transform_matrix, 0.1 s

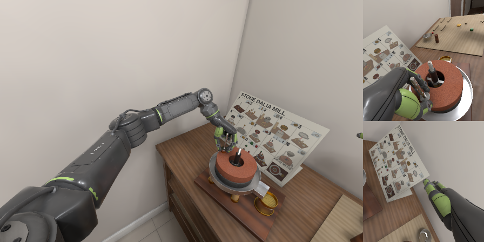R 514 -280 326, -1 0 -100, 100 9 -1, 30, tips 56 104 74, 27 144 96, 4 154 102, -18 145 97, -40 123 85. L 558 87 180, -31 -11 -95, -35 94 1, 16, tips 17 -32 124, 24 -62 125, 5 -64 125, -10 -41 57, -21 -40 52. Base. Head 28 36. Camera 101 40 622, 72 38 -58, 47 -89 0
right matrix: -0.088 0.996 -0.007 0.514 0.996 0.088 -0.002 -0.280 -0.001 -0.008 -1.000 0.326; gripper: 0.030; thumb: 0.056 0.104 0.074; index: 0.027 0.144 0.096; middle: 0.004 0.154 0.102; ring: -0.018 0.145 0.097; little: -0.040 0.123 0.085
left matrix: -0.886 -0.347 -0.308 0.558 -0.330 0.938 -0.106 0.087 0.325 0.008 -0.946 0.180; gripper: 0.016; thumb: 0.017 -0.032 0.124; index: 0.024 -0.062 0.125; middle: 0.005 -0.064 0.125; ring: -0.010 -0.041 0.057; little: -0.021 -0.040 0.052
base: 0.000 0.000 0.000
head: 0.484 0.621

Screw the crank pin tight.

right matrix: -0.088 0.996 -0.008 0.514 0.996 0.088 -0.002 -0.281 -0.001 -0.008 -1.000 0.326; thumb: 0.056 0.104 0.075; index: 0.027 0.143 0.097; middle: 0.004 0.153 0.101; ring: -0.018 0.145 0.098
left matrix: -0.937 -0.127 -0.325 0.558 -0.123 0.992 -0.033 0.086 0.326 0.009 -0.945 0.181; gripper: 0.001; thumb: 0.015 -0.057 0.114; index: 0.021 -0.051 0.121; middle: 0.005 -0.052 0.120; ring: -0.010 -0.042 0.056; little: -0.021 -0.041 0.051
